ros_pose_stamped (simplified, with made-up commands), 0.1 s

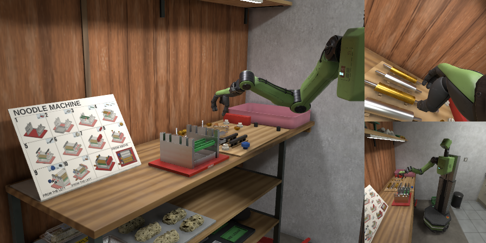R 504 -462 144, 14 -24 -96, 62 -73 27, 40, tips 15 19 125, 24 75 125, 7 75 126, -10 41 66. Base. Camera 699 1225 469, -1 -98 -22, -100 1 0
pose: {position: {x: 0.5045, y: -0.4616, z: 0.1440}, orientation: {x: 0.930, y: 0.339, z: 0.025, w: 0.139}}
gripper: {position: 0.0404}
thumb: {thumb_x: 0.0145, thumb_y: 0.0194, thumb_z: 0.1247}
index: {index_x: 0.0238, index_y: 0.0749, index_z: 0.1250}
middle: {middle_x: 0.0067, middle_y: 0.0747, middle_z: 0.1258}
ring: {ring_x: -0.0098, ring_y: 0.0406, ring_z: 0.0663}
base: {forward: 0.0000, left: 0.0000, turn_left: 0.000}

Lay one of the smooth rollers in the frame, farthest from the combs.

pose: {position: {x: 0.5219, y: -0.4266, z: 0.1449}, orientation: {x: 0.902, y: 0.404, z: 0.051, w: 0.142}}
gripper: {position: 0.0403}
thumb: {thumb_x: 0.0146, thumb_y: 0.0191, thumb_z: 0.1247}
middle: {middle_x: 0.0067, middle_y: 0.0748, middle_z: 0.1258}
ring: {ring_x: -0.0098, ring_y: 0.0406, ring_z: 0.0664}
base: {forward: -0.0001, left: 0.0000, turn_left: 0.000}
